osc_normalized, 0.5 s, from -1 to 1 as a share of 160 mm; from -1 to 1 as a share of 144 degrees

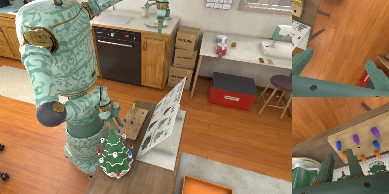R 354 -249 65, 38 -14 -91, 36 93 1, 27. L 517 230 429, 0 0 -100, 0 100 0, 110. Base. Camera 585 -862 824, -10 75 -65, 99 15 2

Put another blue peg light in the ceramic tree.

[0.039, -0.026, -0.125, 0.000, 0.000, 0.000, 0.51, 0.000, 0.000, 0.000, 0.000, 0.000, 0.000, -1.00, 0.000, 0.000, 0.000]
